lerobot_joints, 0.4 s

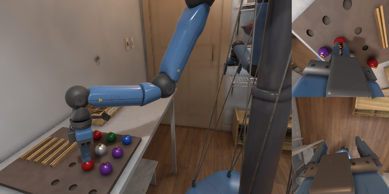R joints 33 -4 117 0 -93 0, 412 -432 81, 29 -19 -94, -54 -84 0, 94. L joints 91 25 79 0 -97 0, 70 743 69, 0 11 -99, 100 1 0, 11. Torso joints 781. Base. Camera -489 751 477, 84 -40 -37, -46 -88 -9
{"right_j1.pos": 33.1, "right_j2.pos": -3.8, "right_j3.pos": 116.7, "right_j4.pos": 0.1, "right_j5.pos": -92.9, "right_j6.pos": -0.3, "right_grip.pos": 100, "left_j1.pos": 91.1, "left_j2.pos": 24.9, "left_j3.pos": 78.8, "left_j4.pos": 0.0, "left_j5.pos": -97.5, "left_j6.pos": -0.4, "left_grip.pos": 12, "t1.pos": 781.2, "forward.pos": 0.0, "left.pos": 0.0, "turn_left.pos": 0.0}

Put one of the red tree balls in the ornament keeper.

{"right_j1.pos": 33.1, "right_j2.pos": -3.8, "right_j3.pos": 116.7, "right_j4.pos": 0.1, "right_j5.pos": -92.9, "right_j6.pos": -0.3, "right_grip.pos": 100, "left_j1.pos": 91.1, "left_j2.pos": 25.2, "left_j3.pos": 80.7, "left_j4.pos": 0.0, "left_j5.pos": -99.8, "left_j6.pos": -0.4, "left_grip.pos": 9, "t1.pos": 781.1, "forward.pos": 0.1, "left.pos": -0.1, "turn_left.pos": 0.0}
